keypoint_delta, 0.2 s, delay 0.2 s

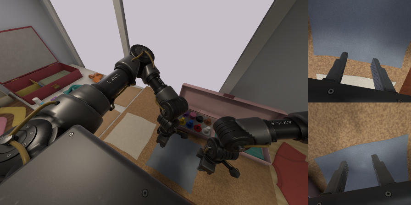R 234 577 127, 0 100 0, -53 0 -85, 46. L 59 577 235, 0 100 0, -53 0 -84, 45. Base. Head 30 47. Camera 1463, 0 73 68, 100 0 0

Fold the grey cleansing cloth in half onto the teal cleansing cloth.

R501500499500500500500500500 L502500499500500500500500500 B500500530 E500501
